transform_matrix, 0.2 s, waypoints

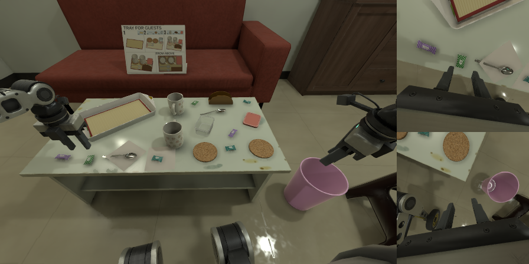R 288 -421 158, 16 7 -98, 42 -91 0, 40. L 539 323 88, 0 0 -100, -13 -99 0, 43. Base. Head -12 45. Camera 119 -16 502, 69 -14 -71, -20 -98 0
right matrix: 0.892 0.422 0.159 0.288 0.416 -0.906 0.073 -0.421 0.175 0.001 -0.985 0.158; gripper: 0.040
left matrix: 0.991 -0.131 -0.004 0.539 -0.131 -0.991 0.002 0.323 -0.004 -0.002 -1.000 0.088; gripper: 0.043
base: 0.000 0.000 0.000
head: -0.203 0.790

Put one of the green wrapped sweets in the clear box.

right matrix: 0.893 0.422 0.159 0.288 0.416 -0.907 0.073 -0.421 0.175 0.001 -0.985 0.158
left matrix: 0.990 -0.140 0.005 0.539 -0.140 -0.990 0.001 0.324 0.005 -0.001 -1.000 0.086
